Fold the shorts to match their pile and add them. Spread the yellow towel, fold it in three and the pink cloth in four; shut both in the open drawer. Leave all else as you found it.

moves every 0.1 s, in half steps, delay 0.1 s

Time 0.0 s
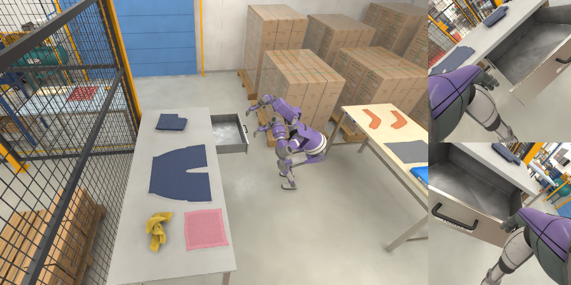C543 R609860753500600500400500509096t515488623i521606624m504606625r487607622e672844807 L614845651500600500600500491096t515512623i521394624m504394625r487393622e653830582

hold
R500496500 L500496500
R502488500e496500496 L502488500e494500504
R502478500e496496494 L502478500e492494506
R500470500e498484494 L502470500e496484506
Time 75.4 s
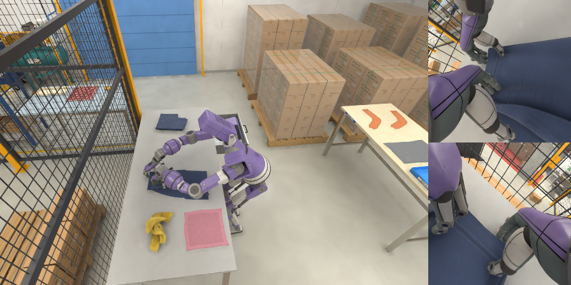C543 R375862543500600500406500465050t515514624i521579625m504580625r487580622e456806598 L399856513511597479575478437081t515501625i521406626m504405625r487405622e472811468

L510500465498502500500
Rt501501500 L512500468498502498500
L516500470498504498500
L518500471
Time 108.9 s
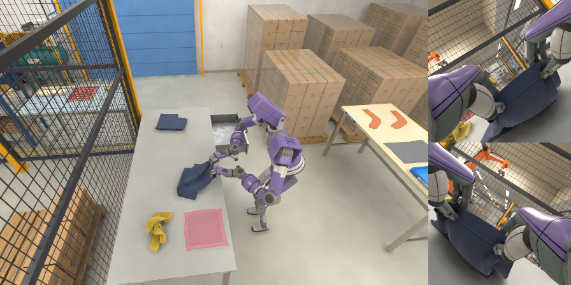C543 R500839554436573477431432475000t517547621i524558625m504555624r487552622e565806644 L502839526433573513572568487000t515454621i517440626m504444625r487449622e598815458

R550548503496500509500e539528499 L550548503502500513500
R550548505496500509500e537526497 L548548503502498513500
R546546504496500511500e534524494 L548546503500498510500e544512514
R542542504496500511500 L544542502500500510500
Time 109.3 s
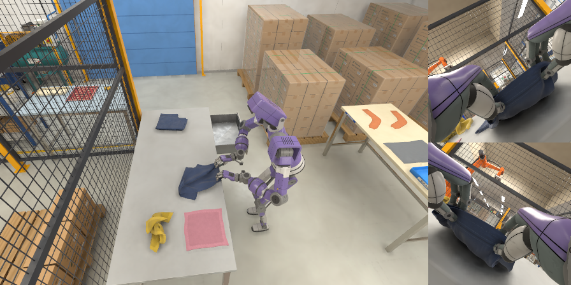C543 R511849555430567475437426477000t517547621i524558625m504555624r487552622e574812644 L513849527427567513566574489000t515454621i517440626m504444625r487449622e611820461

R536536503496500509500 L536536503502500511500
R528528503499500506500 L528530503
R520518504499500504500 L520518502501500504500
R510510502 L512510500
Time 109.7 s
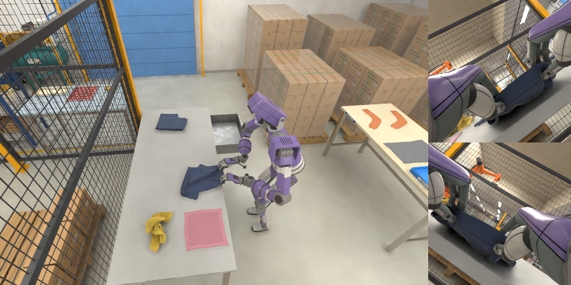C543 R518856555426562473442421479000t517547621i525558625m504555624r487552622e580816642 L520856528423562514561578489000t515454621i517440626m504444625r487449622e617822463

hold
R500500500
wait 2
R500500500
hold
E499502
E492509
E484518
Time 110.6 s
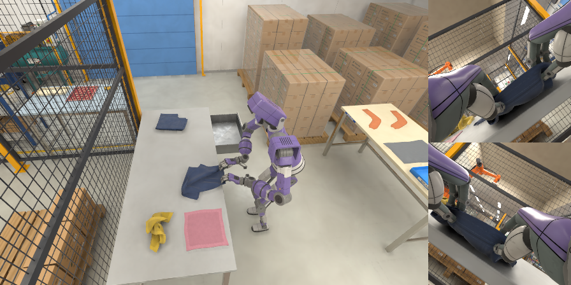C543 R518857555426562473442421479000t517547621i525558625m504555624r487552622e580817642 L521857527422562514561579490000t515454621i517440626m504444625r487449622e618822463

E482520
hold
hold
hold
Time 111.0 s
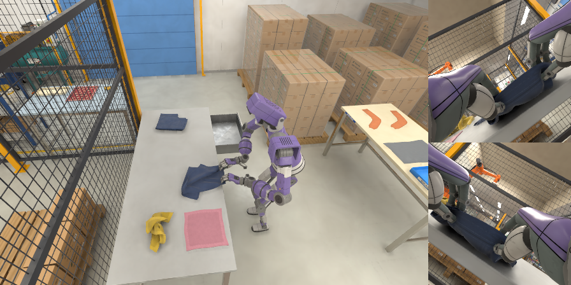C543 R518857555426562473442421479000t517547621i525558625m504555624r487552622e580817642 L521857527422562514561579490000t515454621i517440626m504444625r487449622e618822463

hold
hold
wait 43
R502502500498500504500 L502502500500500504500
R506506501497500508500 L506504501501500508500
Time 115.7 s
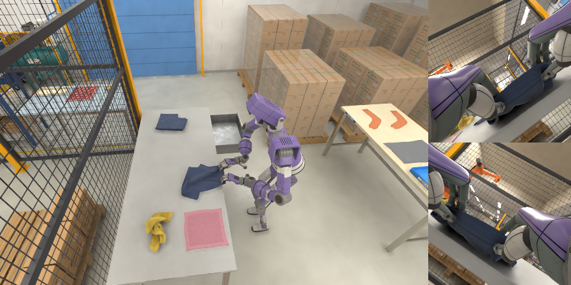C543 R518857555426561473442421479000t517547621i525558625m504555624r487552622e580817642 L521857527422561514560579490000t515454621i517440626m504444625r487449622e618822463

R508506501497500508500 L506506499501500508500
R508506503497500508500 L506506499501500508500
R506506501497500508500 L508506501503500508500
R506506501497500508500 L508506501503500508500
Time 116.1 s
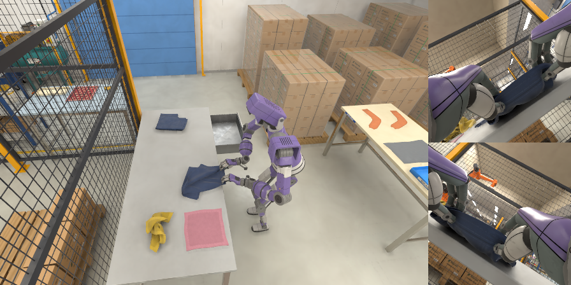C543 R520858556422556472447417481000t517547621i525558625m504555624r487552622e582818641 L522858528418556514555583490000t515454621i517440626m504444625r487449622e618822464

R508506503497500510500 L506506501501500510500
R508508503497500510500 L506506501501500510500
R506506501497500508500 L508506499501500508500
R506506501497500508500 L508506499501500508500
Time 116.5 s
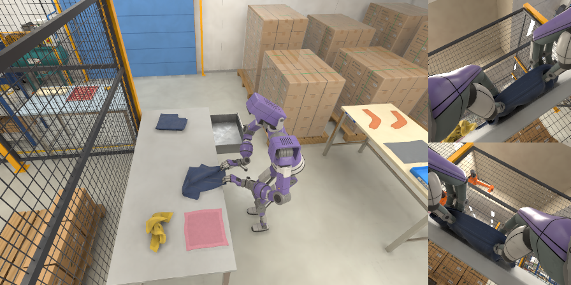C543 R521859556419550471453413483000t517547621i525558625m504555624r487552622e583820639 L524859528415550515549587491000t515454621i517440626m504444625r487449622e618823465

R508506501497500508500 L508508499501500508500
R508506501497500508500 L508506501503500508500
R508506501495500508500 L508506501503500508500
R510506503497500508500i495482492 L508506499501500508500t504478488
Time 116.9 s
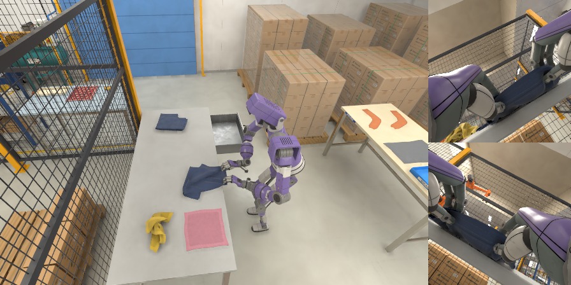C543 R522860556416544469458410485000t517547621i525558625m504555624r487552622e583821637 L525860528412544516544590492000t515454621i517440626m504444625r487448622e617824466

R514504504497500506500t501513494i496487495m500496498r500503500 L514502500501500506500t503486493i503518493m501505497r500498500
R520502504t500499500i497494498m500500499r500505500 L520500500500500504500t501500500i503510497m500501500r500495500
R521498506500500502500t500484503i499505500m500509501r500510500 L522498498500500502500t500516503i503497499m500492501r500487500
R521496506t500487504i499500500m501503501r500505500 L522498498t499512503i502501499m500497501r500494500
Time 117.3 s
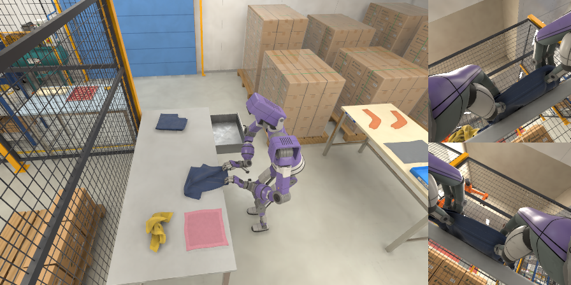C543 R526861556414541469461409486000t515545622i522559626m504557625r487555622e585822636 L529861528410541516540591492000t516456622i519441626m504443625r487445622e618824467

R521496506t500483503i500506500m501508501r500508500 L522500498t499516502i502494500m500492500r500492500
R523496507t500494501i500502500m500502500r500503500 L522500498t499505501i501498501m500499500r500499500
R523498507t500493500i500507500m500507500r500508500 L522500498t500507500i500493500m500494500r500493500
R521498506t500501499i500501500m500501500r500501500 L524500499t500501500i500498500m500499500r500498500
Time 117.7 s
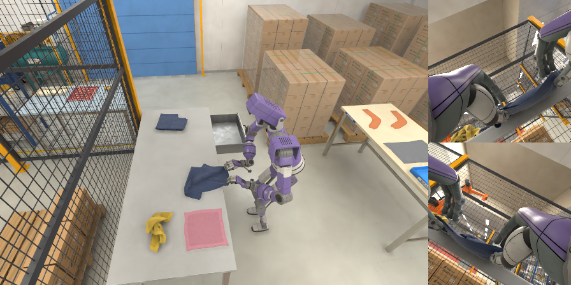C543 R531860558414541469462409486019t515529625i521563625m504563625r487563622e587822638 L533860527410540516540591493019t515471625i521437626m504437625r487437622e620823466

R521498508t500496500i500506500m500505500r500506500e503496508 L522500498t500505500i500494500m500493500r500493500
R523498509t500499500i500501500m500501500r500501500 L522502498t500501500i500499500m500499500r500499500
R521498508t500493500i500507500m500506500r500507499 L522502498t500506500i500494500m500494500r500494500
R523498507t500498500i500501500m500501500r500501499 L522500498t500501500i500499500m500499500r500499500
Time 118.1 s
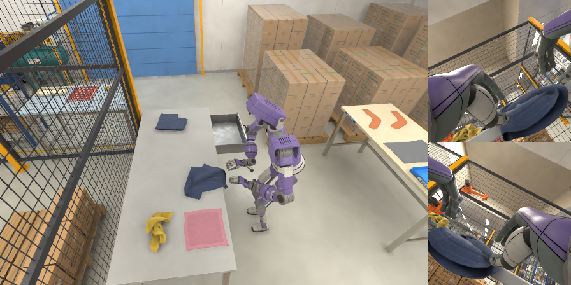C543 R535860560414541469462409486026t515526625i521567625m504568625r487568622e589821640 L539861527410541516540591493027t515474625i521432626m504432626r487431622e623822465

R523498507t500494500i500506500m500506500r500506500 L522500498t500506500i500494500m500494500r500494500
R521498508t500491500i500509500m500509500r500509500 L522502498t500501500i500499500m500499500r501499500
R521498508 L522502498t500506500i500494500m500494500r501494500
R521496508t500500499i500499500m500499500r500499500 L522500498t500501500i500499500m500499500r500499500
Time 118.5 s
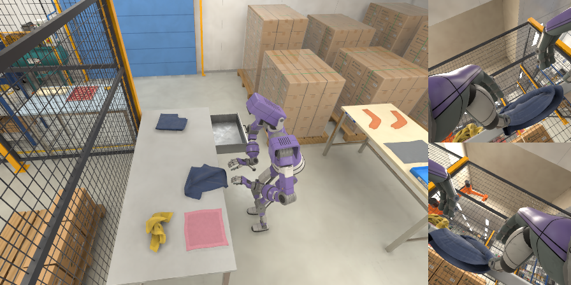C543 R540859561414541469462409486043t515518625i521576626m504576626r487577622e591821642 L543861527410541516540591493036t515478625i521428626m504428626r488427622e626821464

R521496506t500498500i500502500m500502500r500501500 L522500498t500506500i500494500m500494500r500494500
R519498506t500498500r500502500 L520502500t500510500i500490500m500490500r500490500
R513500506 L512500499
hold
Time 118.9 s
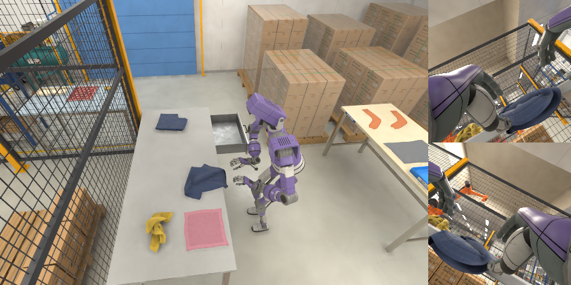C543 R545859563414541469462409486048t515515625i521579626m504579626r487579621e593820644 L548861526410540516540591493053t515487625i521419626m504419626r488418622e628820463

L500500500
hold
hold
hold
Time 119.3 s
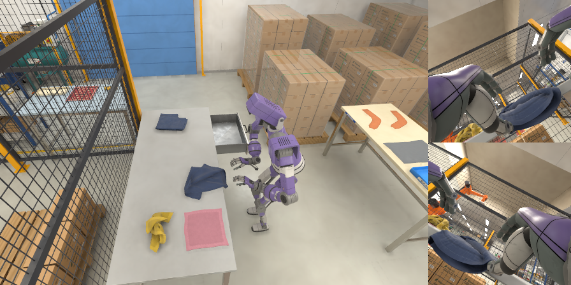C543 R545859563414541469462409486049t515515624i521579626m504579626r487580621e594820644 L548861526410540516540591493060t514490625i521416626m504416626r488415622e628820463

hold
hold
hold
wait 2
L498488500498502496500t501498500m500501500r500501500
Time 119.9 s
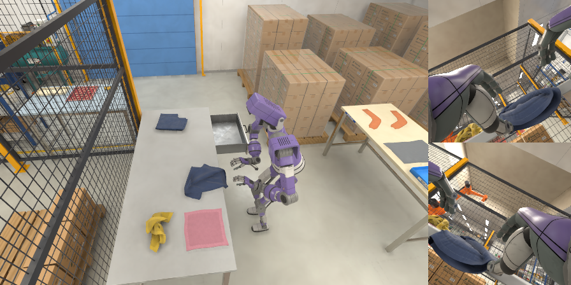C543 R545859563414541469462409486050t515515624i521579626m504579626r487580621e594820644 L548861526410540516540591493060t515490625i521416626m504416626r488415622e628820463

L496474500499502490500t500497500i500502500m500503500r500503500
L494458499498504484500t500496500i500501500m500501500r500504500
L490444499496506479500t501489499i499506500m500503500r500505500
L484432498495506475500t500497500i500504500m500505500
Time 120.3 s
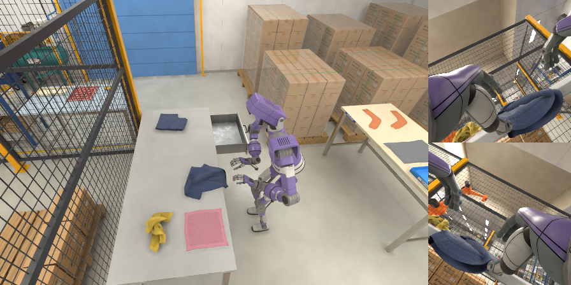C543 R545859563414541469462409486050t515515624i521579626m504579626r487580621e594820644 L547856526413547517546588491056t515488625i521417626m504417626r488417622e629817458

L480428500495508473500t500498500i500504500r500504500
L477436503495510473500t500498500i500502500m500502500
L473450503493512473500t500489498i500506499m500502499
L469464507491514473500t500499500i500502500
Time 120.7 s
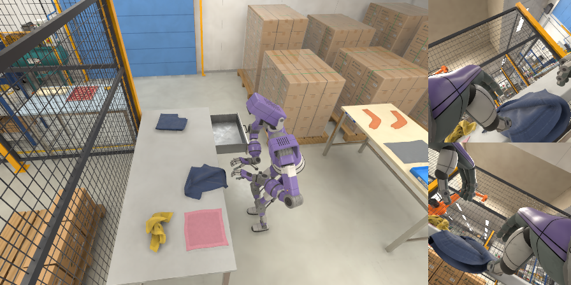C543 R545859563414541469462409486050t515515624i521579626m504579626r487580621e594820644 L544842527426564519562577484046t515483625i521422626m504422626r488422622e629809450

L465476510491514473500t500503500m500501500
L458484515491514475500
L453488523491514475500
L446488530489516475500
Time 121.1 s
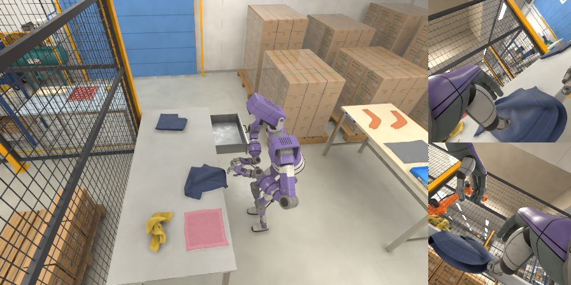C543 R545859563414541469462409486050t515515624i521579626m504579626r487580621e594820644 L537837529442579521573562472043t515481624i521424626m504423625r488423622e618806445

L444490534489518475500t500501500
L439492537489518475500
L437492541489516475500
L435492545487518476500e386476533
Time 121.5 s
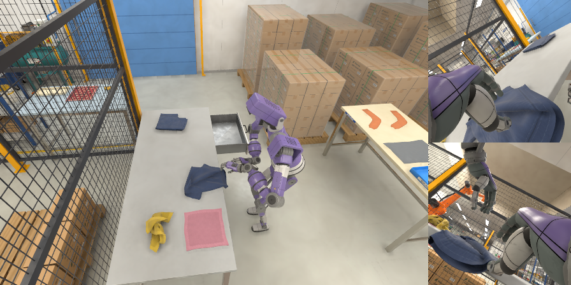C543 R545859563414541469462409486050t515515625i521579626m504579626r487580621e594820644 L525835536460589520579545458044t515483624i521424626m504423625r488423622e596805448

L432492547486520478500
L430492548488518479500
L432494551488518479500
L434500551486520480500
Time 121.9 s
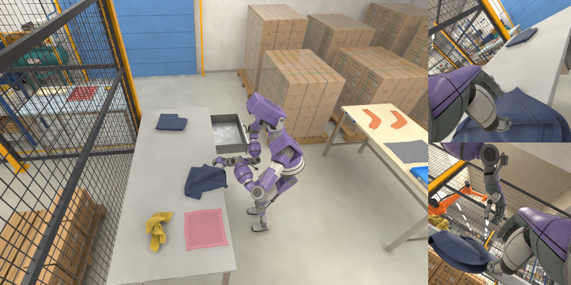C543 R545859563414541469462409486050t515515624i521579626m504579626r487580621e594820644 L511834546478596515578526443044t515483624i521424626m504423625r488423622e572800457

L434506553486520480500
L437518555486520482500
L442528554485518486500
L444536552485518488500
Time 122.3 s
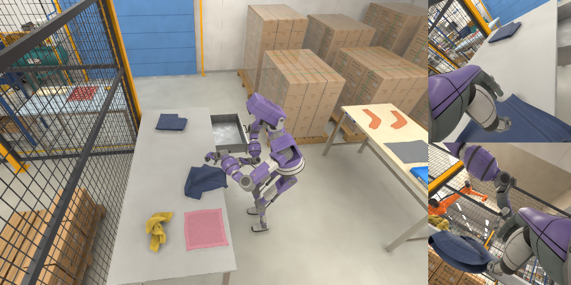C543 R545859563414541469462409486050t515515625i521579626m504579626r487580621e594820644 L497836558495600506571508430044t515483624i521424626m504423625r488423622e555793473

L446540552487518488500
L453540545489514491500
L462536538491512493500
L473528527492508495500
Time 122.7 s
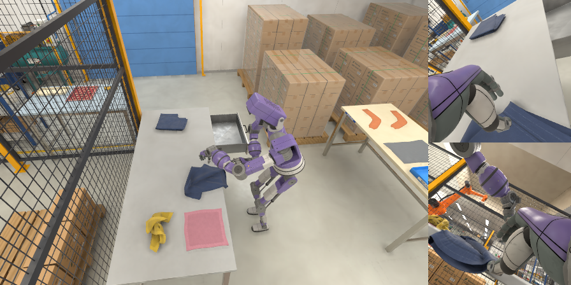C543 R545859563414541469462409486050t515515625i521579626m504579626r487580621e594820644 L486844569504600496561494421044t515483624i521424626m504423625r488423622e546789494

L480520520494506499500
L489510509
hold
L500502498500500500500
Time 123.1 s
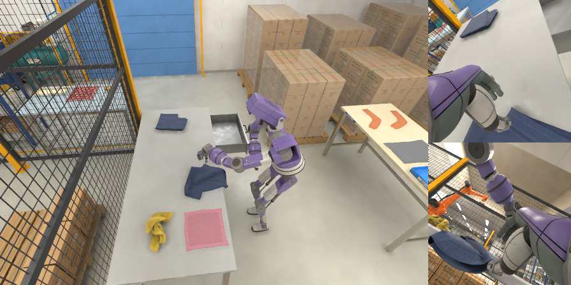C543 R545859563414541469462409486050t515515625i521579626m504579626r487580621e594820644 L482848573506599491557490418044t515483624i521424626m504423625r488423622e544788506

hold
hold
L500504500
L500512500502500500500
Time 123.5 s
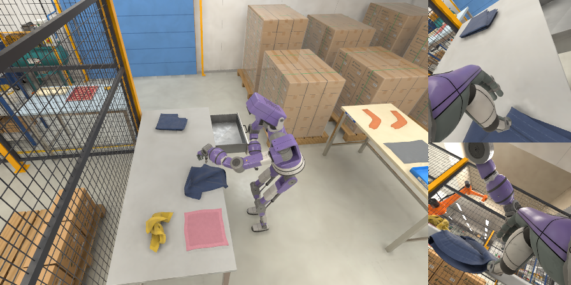C543 R545859563414541469462409486050t515515625i521579626m504579626r487580621e594820644 L482848573506599491557490418044t515483624i521424626m504423625r488423622e544788506

L500518500502502502500
L500522500504502502500
L500524500504502502500
L500526500504502502500
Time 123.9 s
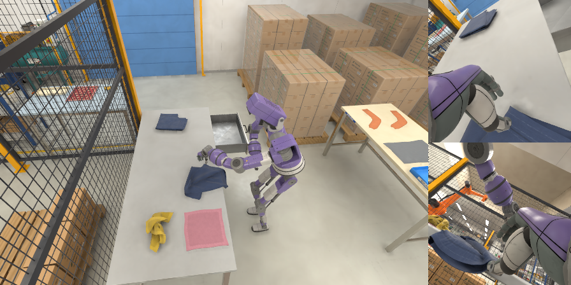C543 R545859563414541469462409486050t515515625i521579626m504579626r487580621e594820644 L482852573505600493556491418044t515483624i521424626m504423625r488423622e545790506

L500524502504502502500
L500524502504502502500
L502518502
L502514500
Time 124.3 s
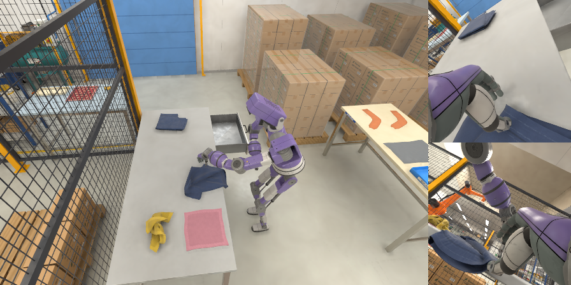C543 R545859563414541469462409486050t515515624i521579626m504579626r487580621e594820644 L482857573503600496555495417044t515483624i521424626m504423625r488423622e547793507

L500506500
hold
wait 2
L500502500
L500506500
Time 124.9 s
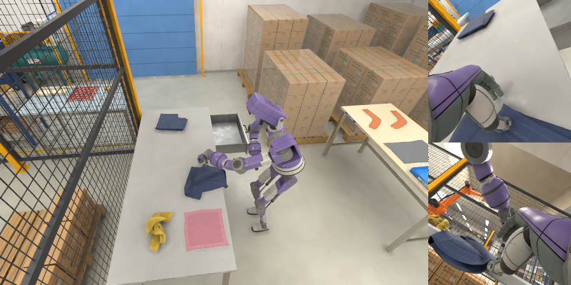C543 R545859563414541469462409486050t515515624i521579626m504579626r487580621e594820644 L482859573503600496555495417044t515483624i521424626m504423625r488423622e547794508

L500510500
L500510498
L500510498
L500512500
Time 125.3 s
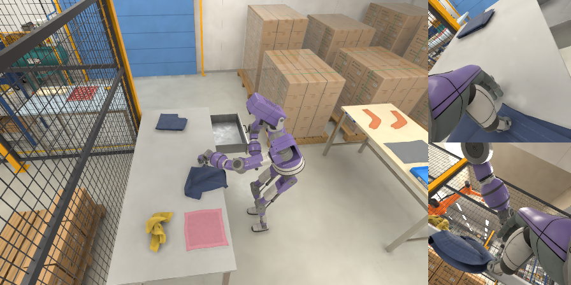C543 R545859563414541469462409486050t515515624i521579626m504579626r487580621e594820644 L482861573503600496555495417044t515483624i521424626m504423625r488423622e547794508

L500512502
L500510500
L500500500
Li500499500
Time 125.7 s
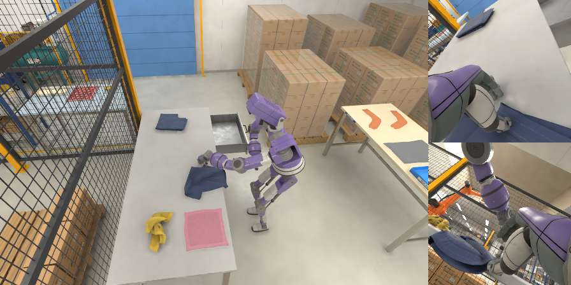C543 R545858563414541469462409486050t515515624i521579626m504579626r487580621e594820644 L482862574503600496555495417045t515483624i521425625m504423625r488423622e548795510

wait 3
Lt500499501
hold
L500502500
L500504500
hold
